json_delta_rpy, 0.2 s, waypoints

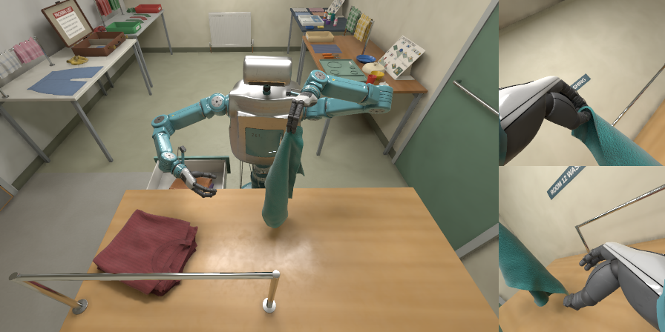R 503 -191 1066, -18 92 -34, 97 22 8, 69, tips 15 5 125, 21 89 125, 4 89 125. L 492 94 1357, 68 -23 -70, -66 22 -72, 0, tips 15 -40 123, 20 -55 124, 5 -54 124. Base. Camera 1086 24 1793, -69 -8 -72, -10 99 -1

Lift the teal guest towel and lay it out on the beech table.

{"right": {"rotation": {"roll": -0.5, "pitch": -0.2, "yaw": -0.1}, "index": {"index_x": 0.0, "index_y": -0.1, "index_z": 0.0}, "middle": {"middle_x": 0.0, "middle_y": -0.1, "middle_z": 0.0}}, "left": {"position": {"x": -0.1, "y": 0.0, "z": 0.2}, "rotation": {"roll": 0.0, "pitch": 0.0, "yaw": -0.3}, "thumb": {"thumb_x": 2.3, "thumb_y": -16.5, "thumb_z": -6.8}, "index": {"index_x": -0.5, "index_y": 10.2, "index_z": -4.5}, "middle": {"middle_x": -0.5, "middle_y": 3.4, "middle_z": -1.9}}, "base": {"forward": -0.1, "left": 0.0, "turn_left": 0.0}}
